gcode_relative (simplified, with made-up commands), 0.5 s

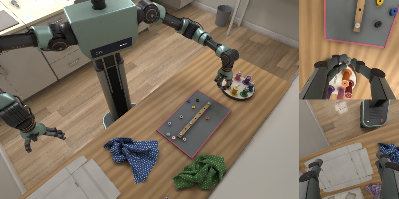R 415 -455 272, 0 0 -100, 0 100 0, 126, tips 0 -75 146, 12 74 147, -12 74 147. L 445 566 125, 7 3 -100, -91 -41 -8, 7, tips 0 12 145, 12 -12 146, -12 -12 146. Base. Camera 964 -183 1056, -55 25 -80, 45 89 -3

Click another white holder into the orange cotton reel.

T1 G91 G1 X-0.1 Y0.4 Z0.2
T2 G91 G1 X-29.7 Y93.0 Z9.5 A0.0 B0.0 C0.0 S0.0
